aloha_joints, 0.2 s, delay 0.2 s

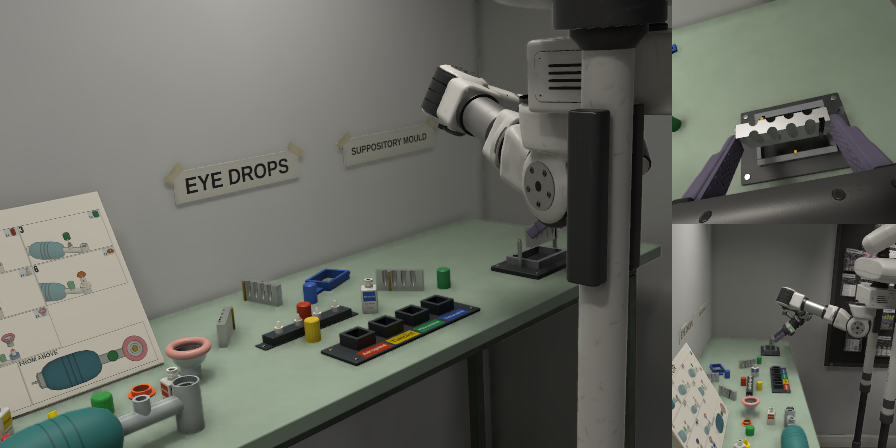R joints 21 105 111 105 119 96 -127, 585 -456 86, 75 2 -66, 2 -100 -1, 89. Torso joints 657. Base. Camera -300 870 485, 73 -64 -23, -67 -74 -8
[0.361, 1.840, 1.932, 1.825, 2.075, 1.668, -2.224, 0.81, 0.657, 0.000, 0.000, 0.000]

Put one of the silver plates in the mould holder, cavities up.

[0.373, 1.817, 1.956, 1.803, 2.107, 1.652, -2.236, 0.71, 0.657, 0.000, 0.000, 0.000]
